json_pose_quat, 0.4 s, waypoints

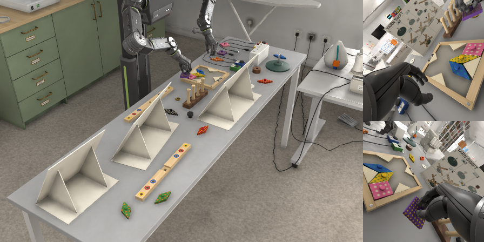R 353 -110 114, 0 0 -100, 91 42 0, 7, tips 13 29 105, 20 48 105, 5 50 105, -8 35 51, -18 34 46. L 352 190 114, 0 0 -100, -91 42 0, 27, tips 12 -19 104, 20 -59 105, 6 -59 105, -8 -34 56, -18 -33 50. Base. Camera 1511 -1948 1249, -45 69 -56, 84 54 -1
{"right": {"position": [0.353, -0.110, 0.114], "rotation": [0.001, 0.537, 0.844, -0.001], "gripper": 0.007, "thumb": [0.013, 0.029, 0.105], "index": [0.020, 0.048, 0.105], "middle": [0.005, 0.050, 0.105], "ring": [-0.008, 0.035, 0.051], "little": [-0.018, 0.034, 0.046]}, "left": {"position": [0.352, 0.190, 0.114], "rotation": [0.001, 0.537, -0.844, -0.001], "gripper": 0.027, "thumb": [0.012, -0.019, 0.104], "index": [0.020, -0.059, 0.105], "middle": [0.006, -0.059, 0.105], "ring": [-0.008, -0.034, 0.056], "little": [-0.018, -0.033, 0.050]}, "base": [0.000, 0.000, 0.000]}

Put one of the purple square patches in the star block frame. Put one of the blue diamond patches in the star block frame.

{"right": {"position": [0.353, -0.108, 0.114], "gripper": 0.000, "thumb": [0.013, 0.036, 0.103], "index": [0.020, 0.046, 0.105], "middle": [0.005, 0.046, 0.104], "little": [-0.017, 0.034, 0.047]}, "left": {"position": [0.352, 0.192, 0.114], "rotation": [0.001, 0.537, -0.844, 0.000], "thumb": [0.013, -0.019, 0.104]}, "base": [-0.001, 0.111, -0.002]}
